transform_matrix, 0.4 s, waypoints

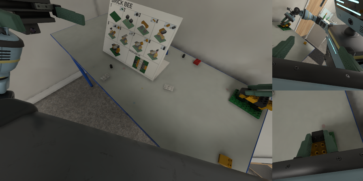R 574 -409 74, 34 58 -74, 86 -51 0, 30. L 377 223 361, -16 -98 -7, -94 13 33, 110. Base. Camera 210 18 450, 52 14 -84, 26 -97 0
right matrix: 0.381 0.859 0.342 0.574 0.638 -0.512 0.575 -0.409 0.669 -0.001 -0.743 0.074; gripper: 0.030
left matrix: 0.315 -0.935 -0.161 0.377 -0.117 0.130 -0.985 0.223 0.942 0.329 -0.069 0.361; gripper: 0.110
base: 0.000 0.000 0.000

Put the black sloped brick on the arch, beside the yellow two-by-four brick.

right matrix: 0.382 0.860 0.338 0.574 0.641 -0.511 0.573 -0.409 0.665 -0.002 -0.747 0.074; gripper: 0.043
left matrix: 0.314 -0.936 -0.159 0.377 -0.118 0.128 -0.985 0.223 0.942 0.328 -0.070 0.361
